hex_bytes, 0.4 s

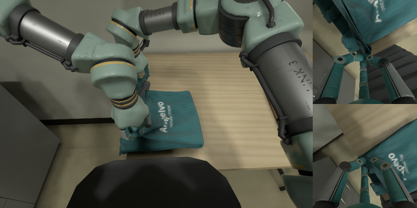R -70 406 465, 6 97 24, 54 17 -83, 2, tips 0 -6 147, 6 8 147, -11 5 146. L -57 407 227, 9 100 1, 99 -9 6, 1, tips 0 5 147, 10 -6 141, -5 -8 148. Base. Head -3 50. Camera 537, 0 77 64, 100 0 0

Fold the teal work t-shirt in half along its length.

6907A699A77C7C768CACF8008008008008008008008008007E36949A27E980096AB4D800800800800800800800800800800800800800800
